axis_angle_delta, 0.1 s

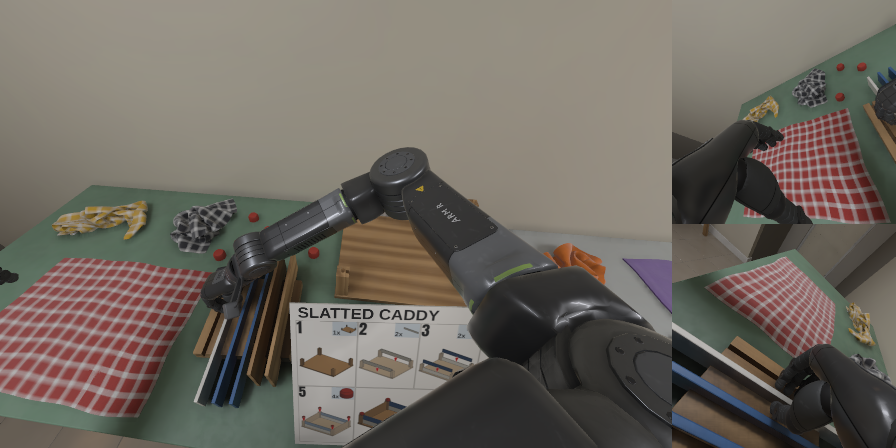R 432 83 57, 0 0 -100, 47 88 0, 15, tips 15 31 124, 21 62 125, 4 62 126, -13 63 122, -27 65 109. L 401 339 313, 0 0 -100, -98 17 0, 96, tips 15 12 123, 21 -106 124, 4 -106 125, -13 -107 122, -28 -104 102. Base. Head -25 45. Camera 65 -32 628, 64 -30 -71, -42 -91 0

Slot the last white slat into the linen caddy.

right position: 0.0 0.0 -0.5; gripper: 1.6; thumb: 0.0 -0.1 0.1; index: 0.0 0.0 0.0; middle: 0.0 0.0 0.0; ring: 0.0 0.0 0.0; little: 0.0 0.0 0.0
left position: 0.0 0.0 0.0; rotation: 0.98 -0.21 -0.05 0.1
